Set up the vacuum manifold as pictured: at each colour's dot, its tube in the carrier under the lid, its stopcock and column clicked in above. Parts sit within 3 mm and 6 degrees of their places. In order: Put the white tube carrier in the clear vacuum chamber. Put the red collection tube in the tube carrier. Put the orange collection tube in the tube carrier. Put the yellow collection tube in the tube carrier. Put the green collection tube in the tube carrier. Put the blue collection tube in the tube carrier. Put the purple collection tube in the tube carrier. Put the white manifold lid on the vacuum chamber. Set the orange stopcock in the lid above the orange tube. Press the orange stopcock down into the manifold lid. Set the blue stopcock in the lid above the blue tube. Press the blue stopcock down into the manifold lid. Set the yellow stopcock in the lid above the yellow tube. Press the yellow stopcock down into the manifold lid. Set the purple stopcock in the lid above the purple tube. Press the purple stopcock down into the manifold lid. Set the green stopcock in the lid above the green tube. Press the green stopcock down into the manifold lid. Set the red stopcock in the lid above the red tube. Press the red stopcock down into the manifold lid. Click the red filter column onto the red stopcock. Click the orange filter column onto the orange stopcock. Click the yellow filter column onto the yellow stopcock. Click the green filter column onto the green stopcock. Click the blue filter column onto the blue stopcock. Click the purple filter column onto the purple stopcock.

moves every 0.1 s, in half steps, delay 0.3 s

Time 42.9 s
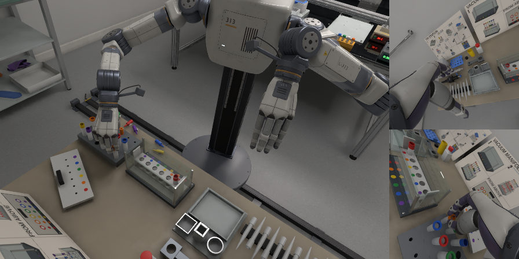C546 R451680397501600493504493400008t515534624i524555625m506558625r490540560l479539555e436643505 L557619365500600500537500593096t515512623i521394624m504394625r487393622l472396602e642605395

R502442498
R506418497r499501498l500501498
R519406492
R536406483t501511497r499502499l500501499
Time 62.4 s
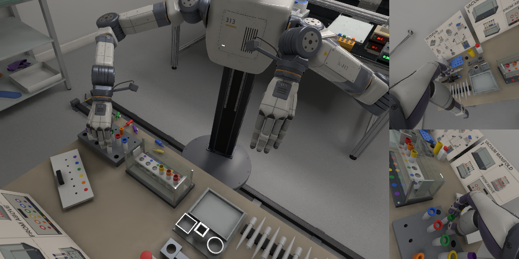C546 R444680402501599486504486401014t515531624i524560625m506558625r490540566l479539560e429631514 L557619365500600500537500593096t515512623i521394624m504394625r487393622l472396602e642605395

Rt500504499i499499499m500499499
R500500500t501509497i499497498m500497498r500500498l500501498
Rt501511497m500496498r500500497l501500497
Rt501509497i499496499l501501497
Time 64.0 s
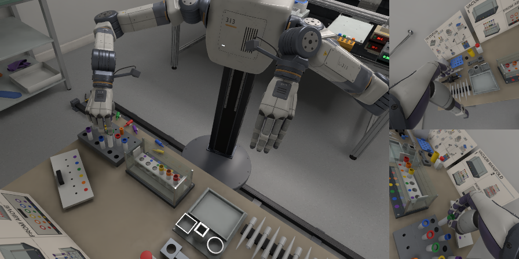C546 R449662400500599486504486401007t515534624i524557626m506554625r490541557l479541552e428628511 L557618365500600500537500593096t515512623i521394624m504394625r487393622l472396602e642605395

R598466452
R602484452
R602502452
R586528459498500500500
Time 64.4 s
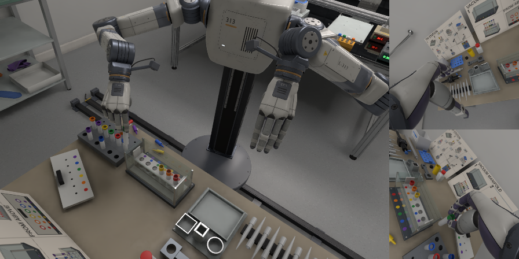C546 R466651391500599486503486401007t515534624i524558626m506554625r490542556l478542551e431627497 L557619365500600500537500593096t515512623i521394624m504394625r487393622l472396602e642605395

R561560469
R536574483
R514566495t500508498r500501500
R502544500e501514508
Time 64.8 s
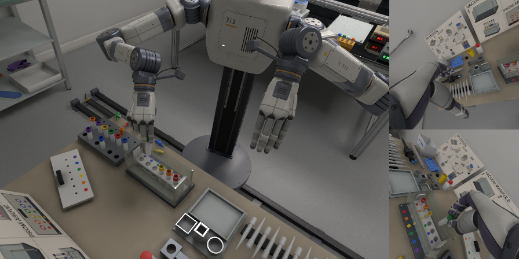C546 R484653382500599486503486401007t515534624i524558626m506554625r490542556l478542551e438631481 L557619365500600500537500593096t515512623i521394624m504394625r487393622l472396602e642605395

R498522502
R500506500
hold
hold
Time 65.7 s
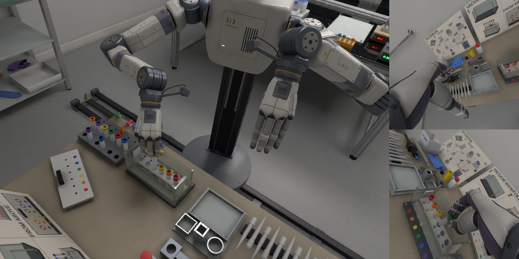C546 R487665381500599485503485401007t515533624i524557626m506554625r490543556l478542551e441637480 L557619365500600500537500593096t515512623i521394624m504394625r487393622l472396602e642605395

R500512500
R500514500
R500514500
R500500500t500510497
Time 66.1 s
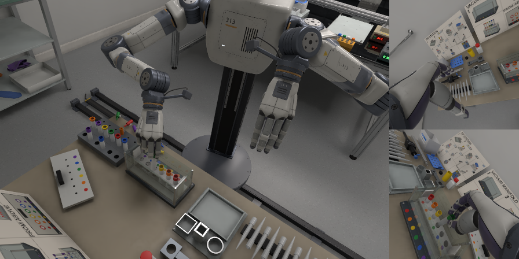C546 R487666380496598482503482402007t515533624i524557626m506554625r490543556l478542551e441638480 L557619365500600500537500593096t515512623i521394624m504394625r487393622l472396602e642605395

Rt500511497i499494498
hold
hold
hold
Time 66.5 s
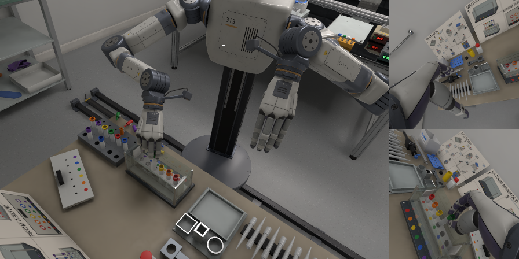C546 R487667380496598481503482402007t514534624i524557626m506554625r490543556l478542551e441639481 L557618365500600500537500593096t515512623i521394624m504394625r487393622l472396602e642605395

hold
R500492500
R498486502502500500500
R498486502
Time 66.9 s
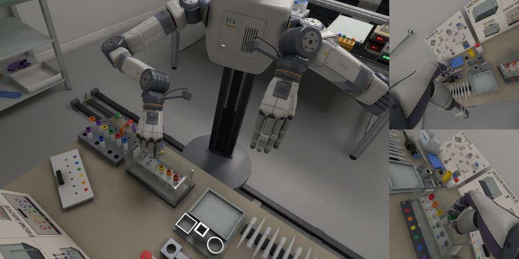C546 R487667380496598482503482402007t514534624i524557626m506554625r490543556l478542551e441639480 L557618365500600500537500593096t515512623i521394624m504394625r487393622l472396602e642605395

hold
hold
hold
R500500498498500502500
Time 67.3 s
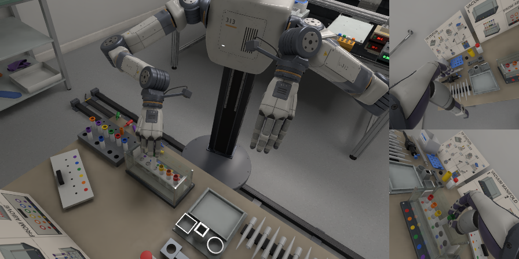C546 R487665381496598483503483402007t514534624i524557626m506554625r490543556l478542551e441638480 L557619365500600500537500593096t515512623i521394624m504394625r487393622l472396602e642605395

R502504500491500507500t502510497i499493497
R504508502487498513500
R504512502489498511500
R502512500t502508497i498495498
R500512500
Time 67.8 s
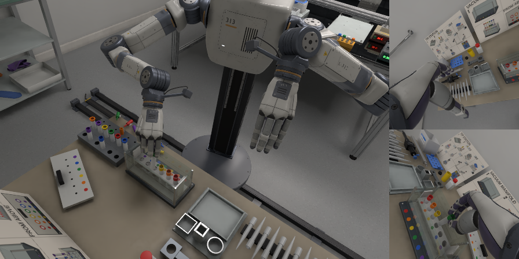C546 R487665380494598480504480402007t514534624i524557625m506554625r490543556l478542551e441638480 L557619365500600500537500593096t515512623i521394624m504394625r487393622l472396602e642605395

R500512500
R500514500t501508498i499494498
R500500500t501510498
hold
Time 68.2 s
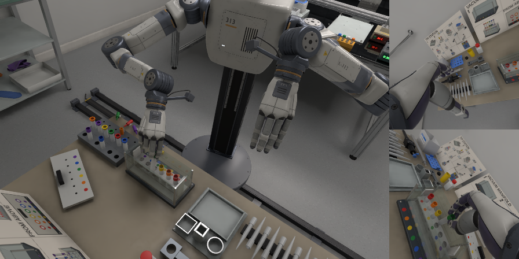C546 R487667380489596475506476403007t514534624i524557625m506554625r490543556l478542551e441640482 L557619365500600500537500593096t515512623i521394624m504394625r487393622l472396602e642605395

hold
Ri498493498
hold
R500500500
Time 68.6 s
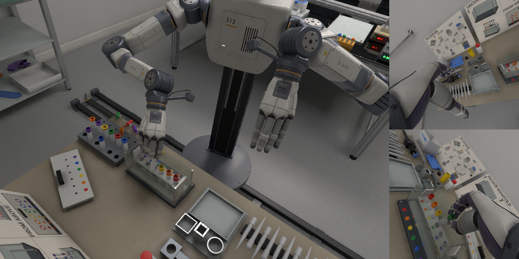C546 R487667380489596475506476403007t514534624i524557625m506554625r490543556l478542551e442640482 L557619365500600500537500593096t515512623i521394624m504394625r487393622l472396602e642605395

R498490500t501508498i499494498
R498474500
R500458500500502500500
R500448500
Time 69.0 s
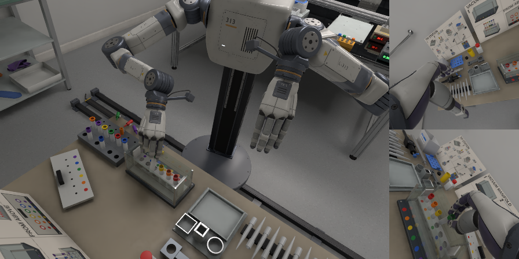C546 R487667380489596476506476403007t514534624i524557626m506554625r490543556l478542551e442640482 L557618365500600500537500593096t515512623i521394624m504394625r487393622l472396602e642605395

R498448498
R493450491
R489458483
R484468477
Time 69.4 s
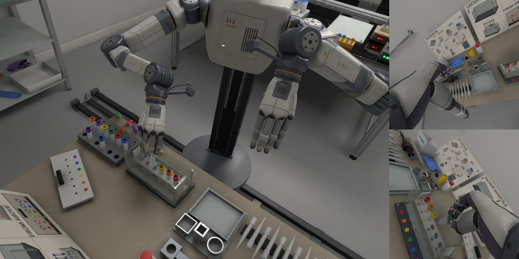C546 R487660380489596476505476403007t514534625i524557625m506554625r490543556l478542551e441638480 L557619365500600500537500593096t515512623i521394624m504394625r487393622l472396602e642605395

R484482479
hold
hold
R500500500
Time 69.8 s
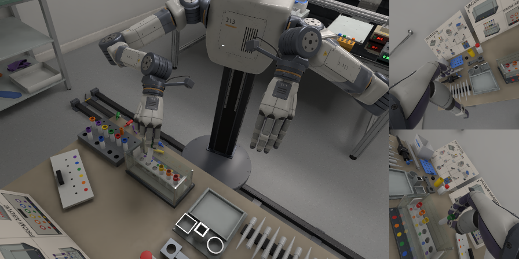C546 R485651378489596476505476403007t514534625i524557625m506554625r490543556l478542551e441634477 L557619365500600500537500593096t515512623i521394624m504394625r487393622l472396602e642605395

hold
R500500500500500498500
R503506506509500491500
R507512513519500484500
R511516515528500480500
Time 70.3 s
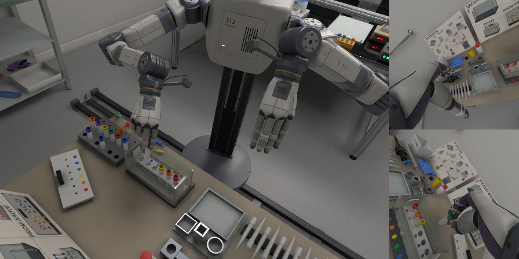C546 R484650376489596476505476403007t514534625i524557625m506554625r490543556l478542551e441633476 L557619365500600500537500593096t515512623i521394624m504394625r487393622l472396602e642605395

R513520515528500480500
R509534511519500486500e502502498
R504548504
R498554502
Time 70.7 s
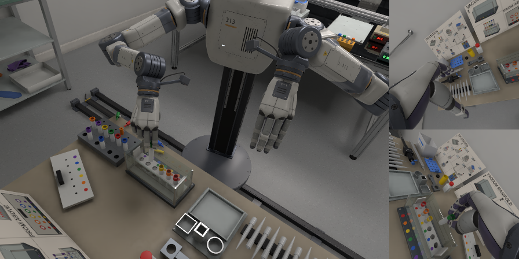C546 R486653379500599489503489401007t514534625i524557625m506554625r490543556l478542551e441633475 L557619365500600500537500593096t515512623i521394624m504394625r487393622l472396602e642605395

R500550500
R500530500
hold
R500500500
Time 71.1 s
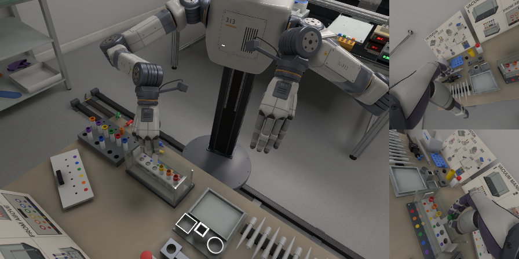C546 R487662380505600495502495400007t514534625i524557625m506554625r490543556l478542551e442635476 L557619365500600500537500593096t515512623i521394624m504394625r487393622l472396602e642605395

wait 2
R498502500
R498506498502500502500
R498510498
R500512498
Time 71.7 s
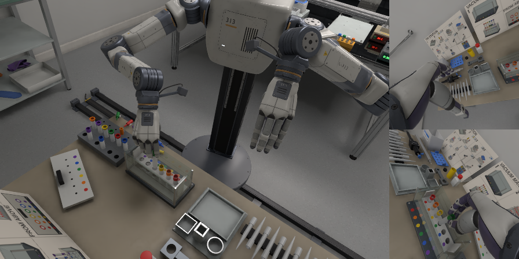C546 R487665380505600495502495400007t514534625i524557625m506554625r490543556l478542551e442636477 L557619365500600500537500593096t515512623i521394624m504394625r487393622l472396602e642605395

R500512500
R500512502
R500512502
R500512500t502508498i498493498m501498499
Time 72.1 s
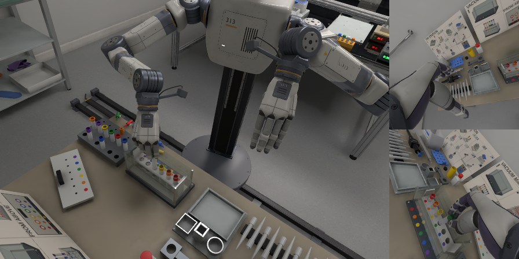C546 R487666380504600496502495400007t514534625i524557625m506554625r490543556l478542551e443637476 L557619365500600500537500593096t515512623i521394624m504394625r487393622l472396602e642605395

R500512500
R500512500
R500512500
R500512500
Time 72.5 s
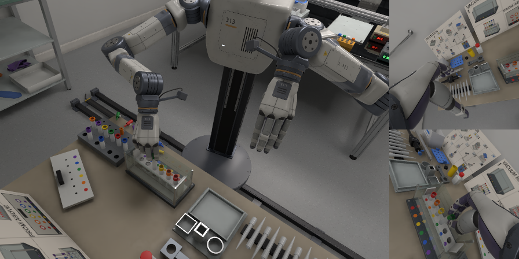C546 R487669380504600495502495400007t514534625i524557626m506554625r490543556l478542551e443638477 L557619365500600500537500593096t515512623i521394624m504394625r487393622l472396602e642605395

R500512500
R500512500
R500512500
R500512500
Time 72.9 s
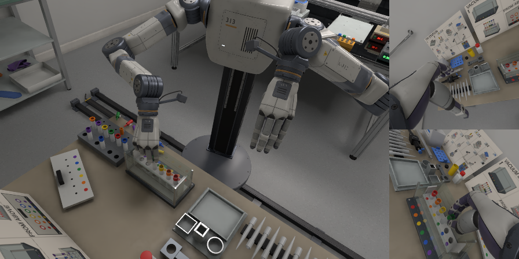C546 R487671380504600496503496400008t515533625i524557626m507554625r490543556l478542551e443639477 L557619365500600500537500593096t515512623i521394624m504394625r487393622l472396602e642605395

R500512500
R500510500
R500512500
R500512500
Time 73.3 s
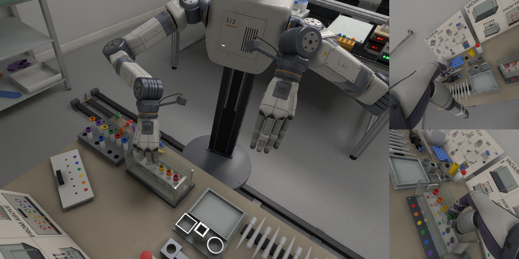C546 R487673380504600496503495400008t515533625i524557626m507554625r490543556l478542551e443640478 L557619365500600500537500593096t515512623i521394624m504394625r487393622l472396602e642605395

R500510500
hold
hold
hold
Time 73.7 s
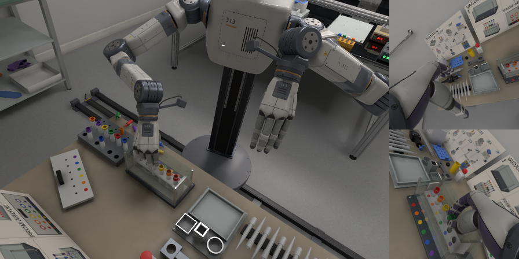C546 R487676380504600496503495400008t515533625i524557626m507554625r490543556l478542551e444641478 L557619365500600500537500593096t515512623i521394624m504394625r487393622l472396602e642605395

Rt500504499i499497499m500499500
Rt500501500i500499500m500499500
Rt500498500i500502500m500502500
R500496500t500496500i500504500m500505500
R500486500t500495499i500506499m500509499r500499502l500499501
R500474500r500500504l500498505
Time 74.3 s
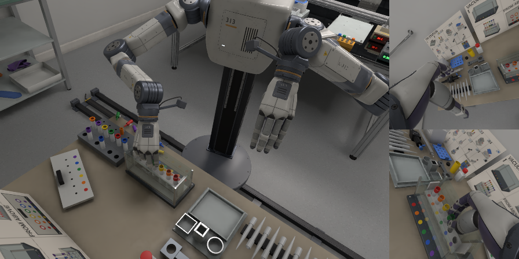C546 R487676380504600496503495400009t515532625i524558626m507555626r490543556l478542551e444641478 L557619365500600500537500593096t515512623i521394624m504394625r487393622l472396602e642605395

R500468500t500501500i500502500m500504500r500499504l500499504
R500468500r500497504l501498504
R500480500i500499500r500498504l501499504
R500492500r500499505l501499504
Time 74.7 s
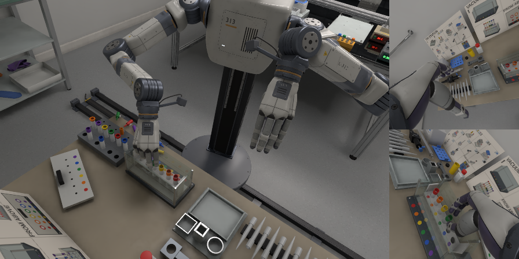C546 R487673380504600495502495400021t515528624i524564625m507563625r490542559l478540553e444640478 L557619365500600500537500593096t515512623i521394624m504394625r487393622l472396602e642605395

hold
hold
R481484508t500495500i500506500m500505500r500500501l500500501
R460470521498500500500
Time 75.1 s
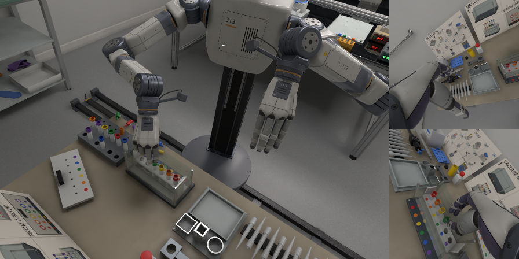C546 R487670380504600495502495400018t515530625i524563625m507563625r490540564l479539558e443639477 L557619365500600500537500593096t515512623i521394624m504394625r487393622l472396602e642605395

R429468538496500502500e457472557
R410480549494498502500i500501500
R395492556494498502500
R395502556494500502500
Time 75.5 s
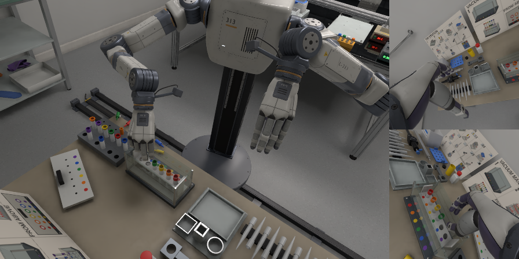C546 R482666383504600495502494400027t515526625i524568625m507568625r490540566l479539559e441637480 L557619365500600500537500593096t515512623i521394624m504394625r487393622l472396602e642605395

R395508556496500502500
R397514554496500502500
R397524554494500502500
R403534552494500502500
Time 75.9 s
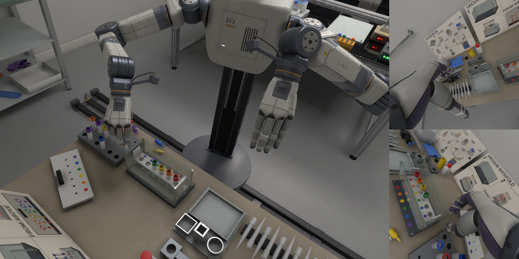C546 R461665394502599490503490401028t515526625i524568625m507568625r490540566l479539560e432632497 L557619365500600500537500593096t515512623i521394624m504394625r487393622l472396602e642605395

R424538540496500502500
R452538524
R479526510
R494512503
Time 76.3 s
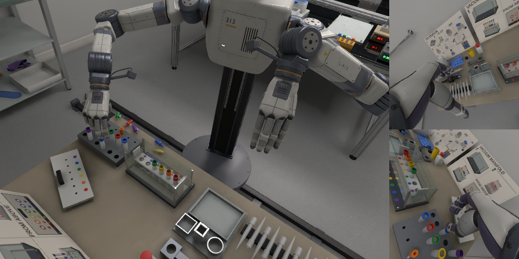C546 R442670404501599487503487401028t515526625i524568625m507568625r490540566l479539560e428628515 L557618365500600500537500593096t515512623i521394624m504394625r487393622l472396602e642605395

hold
hold
R500514502t500506500i500495500m500495500
R498528500
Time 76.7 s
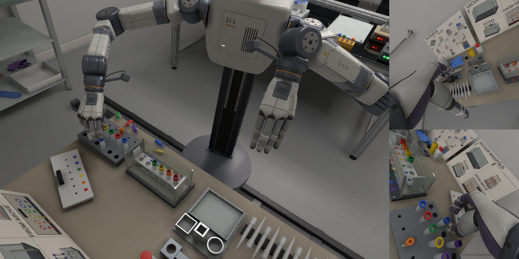C546 R437674406501599486504486401028t515526625i524568625m507568625r490540566l479539560e428627519 L557619365500600500537500593096t515512623i521394624m504394625r487393622l472396602e642605395

R500534500t500506500i500495500m500495500
R500528500t500505500i500495500m500494500
R500516500t500505500i500495500m500494500
Rt500505500i500495500m500494500
Rt500501500i500494500m500494500
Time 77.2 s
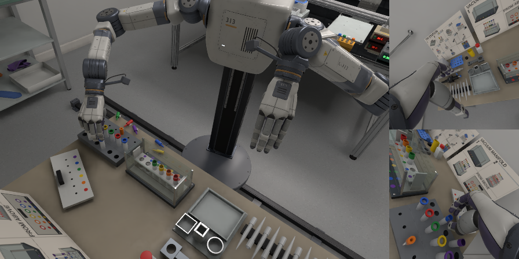C546 R437678407501599486504486401018t515531625i524563625m507564625r490540566l479539560e429629519 L557619365500600500537500593096t515512623i521394624m504394625r487393622l472396602e642605395

Rt500505498i499498499m500498498
Rt501510496i499497498m499497497r500500498l500501498
Rt502516495i499496498m499496497r500500497l501500497
Rl501500497
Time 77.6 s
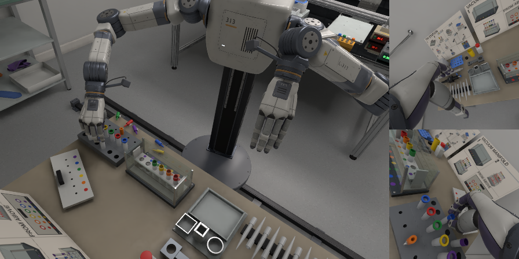C546 R437680407501599486504486401010t515534625i524559626m507558626r490540566l479539560e429629519 L557618365500600500537500593096t515512623i521394624m504394625r487393622l472396602e642605395

Rt501512496i499493498r500500497l501501497
Ri498492497m500494498r500500497l501500497
Rl500500498
Rr500500497l500500498
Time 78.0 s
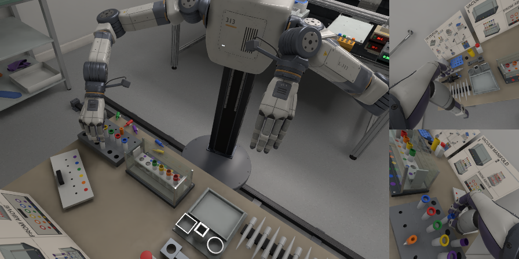C546 R437680407501599486504486401007t515537624i524560626m506558625r490540563l479539557e429629519 L557619365500600500537500593096t515512623i521394624m504394625r487393622l472396602e642605395

hold
Rm500496498r500501497l500501498
R500488500
R500468500e494480502
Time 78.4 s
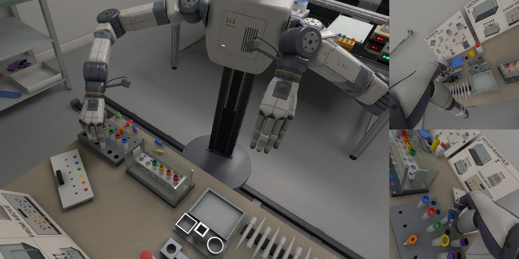C546 R437680407501599486504486401007t515536624i524559625m506557625r490540560l479540554e429629519 L557619365500600500537500593096t515512623i521394624m504394625r487393622l472396602e642605395

R508444497r499501499l500501499e494480498
R523424490e495482490
R542418479
R561422471r500501499l500501499
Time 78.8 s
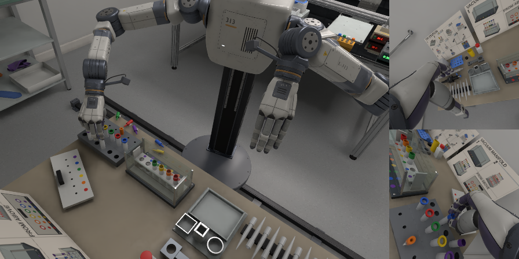C546 R437676407501599486504486401007t515536624i524559625m506557625r490541557l479540552e428628519 L557619365500600500537500593096t515512623i521394624m504394625r487393622l472396602e642605395

R577434462
R586444459
R592452455
R596460456
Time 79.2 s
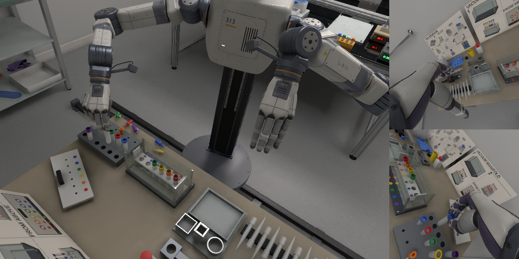C546 R447661402501599486504486401007t515536624i524559625m506557625r490542556l478542551e428626514 L557619365500600500537500593096t515512623i521394624m504394625r487393622l472396602e642605395

R598474454
R598490454498502500500
R586518459e532520432
R563550471
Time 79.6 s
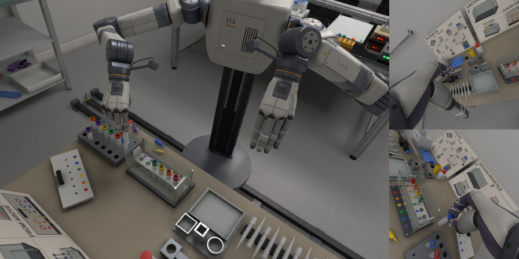C546 R465652393501599486503486401007t515536624i524559625m506557625r490542556l478542551e430628499 L557619365500600500537500593096t515512623i521394624m504394625r487393622l472396602e642605395

R535568485
R512564495
R502544500
R500522500
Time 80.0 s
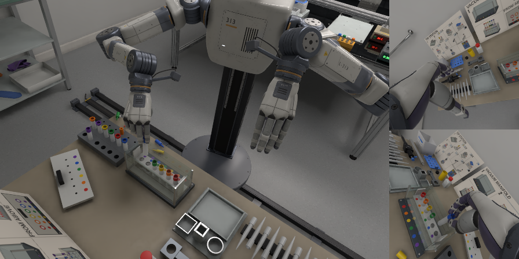C546 R480657386501599486503486401007t515536624i524559625m506557625r490542556l478542551e436633486 L557619365500600500537500593096t515512623i521394624m504394625r487393622l472396602e642605395

R500506500
hold
hold
hold
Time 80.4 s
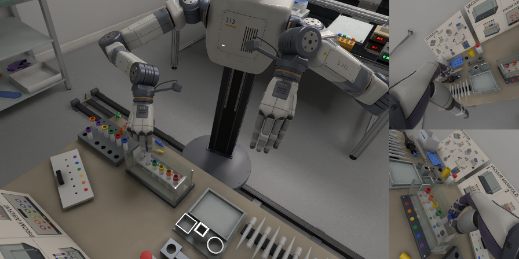C546 R481665385501599485503485401007t515536624i524559625m506557625r490542556l478542551e438637486 L557619365500600500537500593096t515512623i521394624m504394625r487393622l472396602e642605395

R498504500502500500500
R496508498506500498500
R498510498
R500510498
R500512500
R500512500
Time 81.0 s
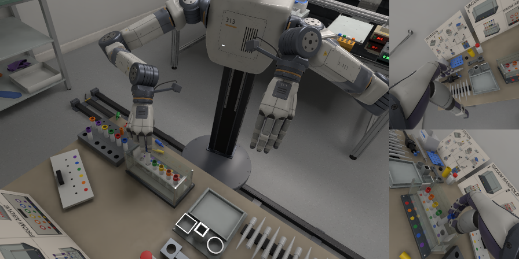C546 R481665385501599487503487401007t515536624i524559625m506557625r490542556l478542551e438637486 L557619365500600500537500593096t515512623i521394624m504394625r487393622l472396602e642605395

R500512500
R500512500
R500512500
R500512500
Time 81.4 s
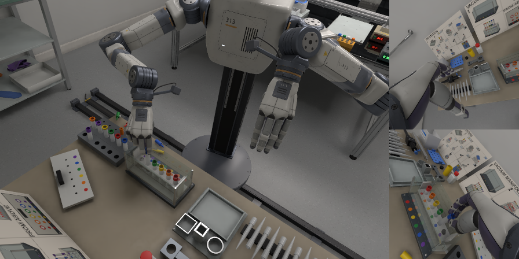C546 R481668385501599488503488401007t515536624i524559625m506557625r490542556l478542551e438638486 L557619365500600500537500593096t515512623i521394624m504394625r487393622l472396602e642605395

R500512500
R500512500
R500512500
R500512500
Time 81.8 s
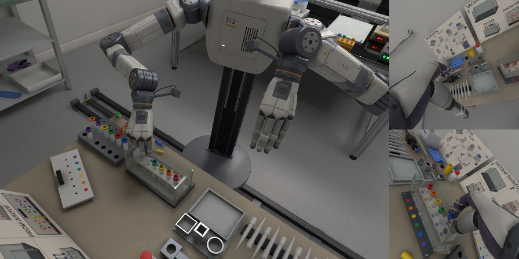C546 R481670385501599488502488401007t515536624i524559625m506557625r490542556l478542551e439639486 L557619365500600500537500593096t515512623i521394624m504394625r487393622l472396602e642605395

R500512500
R500512500
R500512500
R500512500
